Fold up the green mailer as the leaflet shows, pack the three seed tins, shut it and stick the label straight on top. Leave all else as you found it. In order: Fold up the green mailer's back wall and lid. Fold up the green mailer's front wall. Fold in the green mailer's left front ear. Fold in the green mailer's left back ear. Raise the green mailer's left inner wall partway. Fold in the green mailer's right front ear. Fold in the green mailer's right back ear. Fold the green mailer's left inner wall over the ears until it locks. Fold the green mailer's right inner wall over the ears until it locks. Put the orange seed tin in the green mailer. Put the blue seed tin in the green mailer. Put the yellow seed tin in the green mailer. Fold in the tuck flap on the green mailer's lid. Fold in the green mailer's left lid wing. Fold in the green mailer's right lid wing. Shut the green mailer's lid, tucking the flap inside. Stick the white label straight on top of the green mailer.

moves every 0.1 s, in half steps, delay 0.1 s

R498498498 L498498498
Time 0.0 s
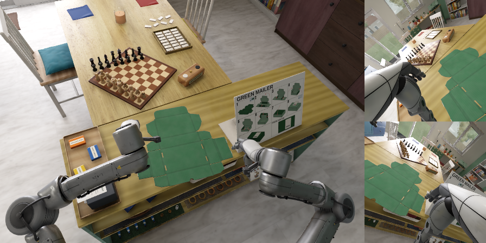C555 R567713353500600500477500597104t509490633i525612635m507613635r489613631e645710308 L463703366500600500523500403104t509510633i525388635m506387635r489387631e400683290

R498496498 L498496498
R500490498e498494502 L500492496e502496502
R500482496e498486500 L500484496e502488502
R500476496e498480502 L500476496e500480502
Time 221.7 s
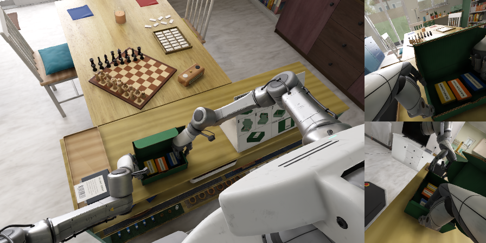C555 R510749375505599488408500460002t516536634i518560635m507549568r488547560e594645386 L463739353531594514546498411035t512487634i517418635m507453581r489456571e401663263

R502458501513500506500t499494500i499508499m500499503r500498503 Li500484500
R507446503514502507500t498491500i498514500m500500505r500499505
R522446515513504506500t498489500i498517500m500499504r501499506
R542454529507508503500t498489500i499514501m500499507r501499506 Li500488500
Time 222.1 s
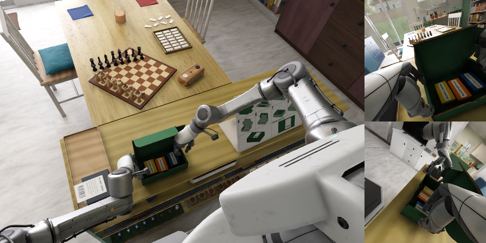C555 R511740375501600498408500461014t515529634i517570635m507548572r488545564e597637389 L463740353531594514546498411037t513486634i516412635m507453581r489456571e401663263

R563462544504514502500t498489500i500511501r500499505
R573466552500516500500t498489500i500510501m500500506r500498504
R567470559498516499500t498488499i500510500
R551472564499516497500t498488500i500511500m500500502 Lt500499500i500496500
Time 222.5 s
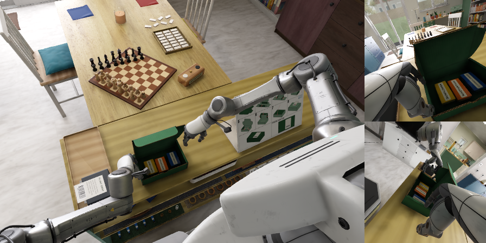C555 R524731385500600500405500470034t513516634i516585636m507547578r489544570e610628389 L463740353531594514546498411038t513486634i516411635m507453581r489456571e401663262

R527476573502514496500t498490500i500510500r500500501 Lt500495500i500505500m500500498r500500499
R505480578501510494500t499495500 Lt500493500i501509500m500500496r500500497
R484488570 Lt500492500
R472496555501498498500 Lt500492500m500500497r500500497
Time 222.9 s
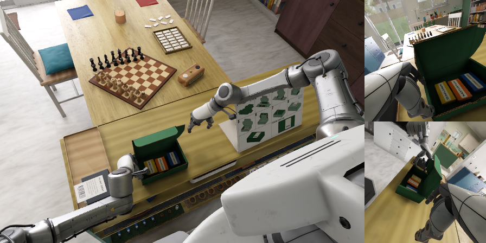C555 R529727398502600500403502478051t511505634i516596636m507547580r489543571e616623388 L463740353531594514546499411038t512487634i516413635m507453579r489456570e401663263

R477500534 Lt501492500i501506500m500500497r500500497
R490500517 Lt501492500i501505500m500500497r500500497
Lt501493500m500500497r500500497
R498500499500498500500 Li501504500m500500497r500499497
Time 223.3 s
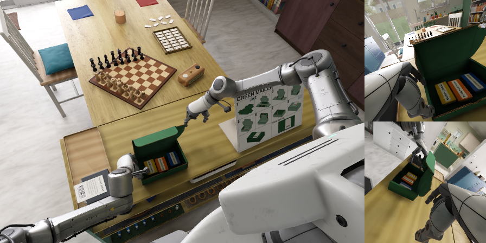C555 R525726406503600501403503477051t511505634i516597636m507547580r489543571e611625389 L463739353531594515546499411039t512488634i516414636m507453574r489456566e401663263

Lt500494500
R500500500 Lt500494500r500499500
R498500499 Lt500494500i500503500
R482500491500492504500 Lt500494500m500500501
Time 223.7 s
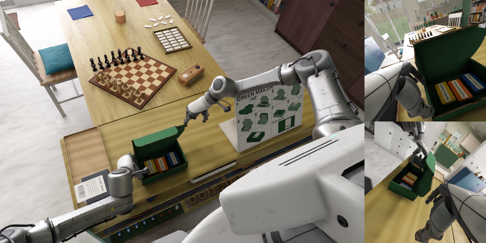C555 R524726406503600501403503476051t511505634i516597636m507547580r489543571e610625389 L463739353531594514546498411039t512488634i516414635m507453572r489455564e401663263

R469502481498486508500 Lr500500501
R474504475498488508500
R490506471499496506500
R505504467497508505500 Li501503500
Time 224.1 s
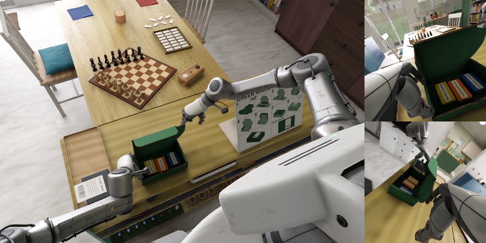C555 R519727402499600500405499469051t511505634i516597636m507547580r489543571e609628389 L463739353531594514546499411039t512488634i516414635m507453573r489455565e401663263

R515504463498520504500
R518506458499530502500
R514506458500536500500i501500499
R507504461500538500500 Lt500496500i500502500m500500501
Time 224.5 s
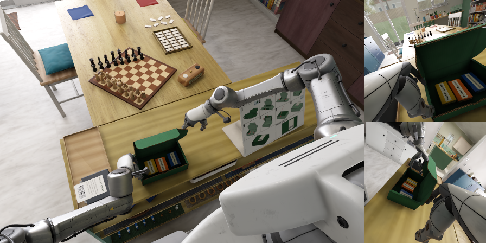C555 R522728395496600500401496485051t511505634i516597636m507547580r489543571e614627388 L463740353531594514546498411038t512488634i517414635m507453573r489455565e401663263

R500502462499538502500 Lr500501501
R495500460499536502500i501502500
R492500461501536503500 Lm500500501
R485500462503536504500i502504500e458478513 Lr500500501
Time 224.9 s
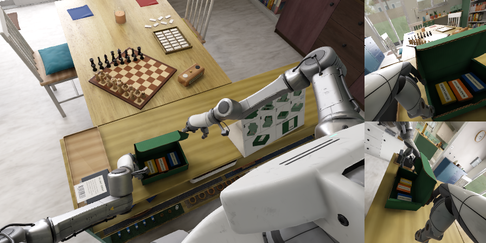C555 R522728388495600500401495512049t511505634i515594635m507547580r489543571e613622389 L463740353531594514545498411038t512488634i517414635m507453574r489456566e401662263

R480502462502536505500i502504500e455492512 Lt500496500i499501500m500500501
R475502464503536508500i502505500e456510508 Lm500500501r500500501
R472504465505534509500 Lr500500501
R468504469507534512500 Lm500500501
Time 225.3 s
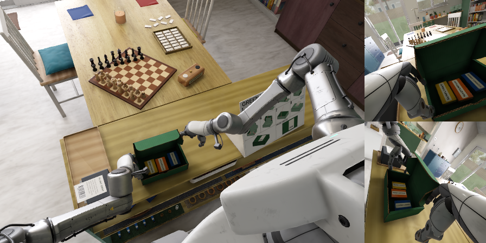C555 R518728381490599503408489538050t511505634i516595635m507547580r489543571e607620390 L462740353531594514545498411038t512488634i517414635m507453575r489456567e401662263

R462506473510532516500i502504500
R458508480513526519500e471568491
R457510488517522521500i502504500e470570488
R461510499517516521500e476566484
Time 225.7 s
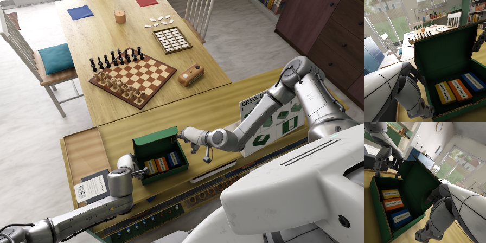C555 R510730377480597514420476555050t511505634i517597636m507547580r489543571e602632389 L463740353531594514545498411038t512488634i516414635m507453576r489456567e401662263

R466512506516512518500i500504499e484560483 L504520497
R472512511514508518500e487548485
R477510511513506515500i499504499 Li500501500
R485506508
